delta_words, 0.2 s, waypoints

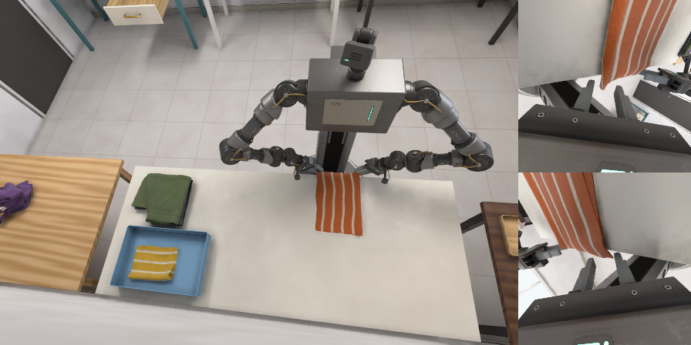R 145 1459 684, 71 70 -8, -69 72 8, 35. L 355 1452 662, -72 69 8, -69 -72 8, 37. Base. Camera 2270, -11 90 43, 99 12 0

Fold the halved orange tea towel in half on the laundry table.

R right 5 down 6 near 2 tipaway 0 L left 5 down 5 near 1 tipaway 0 B500500500
